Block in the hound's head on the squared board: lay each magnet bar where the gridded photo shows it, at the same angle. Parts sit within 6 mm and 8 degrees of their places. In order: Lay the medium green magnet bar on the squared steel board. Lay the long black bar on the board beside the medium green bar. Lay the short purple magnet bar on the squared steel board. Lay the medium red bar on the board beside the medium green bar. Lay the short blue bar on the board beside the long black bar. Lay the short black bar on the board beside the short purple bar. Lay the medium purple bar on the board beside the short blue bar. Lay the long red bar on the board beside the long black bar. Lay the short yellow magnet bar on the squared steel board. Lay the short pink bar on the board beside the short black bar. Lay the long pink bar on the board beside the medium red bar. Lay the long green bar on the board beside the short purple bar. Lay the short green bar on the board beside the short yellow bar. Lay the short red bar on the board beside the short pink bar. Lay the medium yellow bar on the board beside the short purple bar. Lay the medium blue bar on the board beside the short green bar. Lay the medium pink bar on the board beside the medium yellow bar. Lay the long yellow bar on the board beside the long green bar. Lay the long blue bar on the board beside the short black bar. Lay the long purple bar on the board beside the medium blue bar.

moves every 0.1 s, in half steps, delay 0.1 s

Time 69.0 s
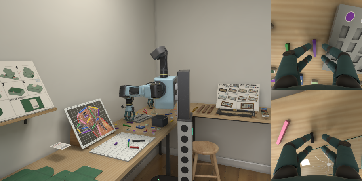C508 R543636839500600500565500576025t519479631i519520631m481521631r481479631e583556778 L481636712500600500552500585025t519521631i519479631m481479631r481520631e477559638

R500498496
hold
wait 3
R499496494 L502498495
R498496492 L501500493
hold
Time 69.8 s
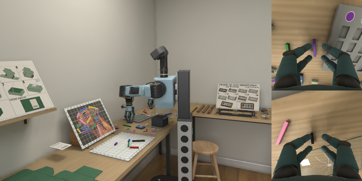C508 R543636839500600500565500576025t519479631i519520631m481521631r481479631e583556778 L481636712500600500552500585025t519521631i519479631m481479631r481520631e477559638

hold
hold
L501498497
R496494493500496500500
R490490489500494500500
R489494486500494500500
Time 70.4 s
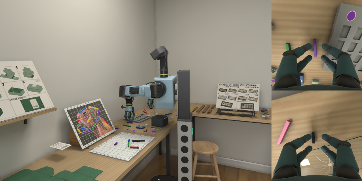C508 R543636838500600500565500576025t519479631i519520631m481521631r481479631e583555778 L481636711500600500552500585025t519521631i519479631m481479631r481520631e477559638

R489500487501494502500
R494504492
R497502495
hold
hold
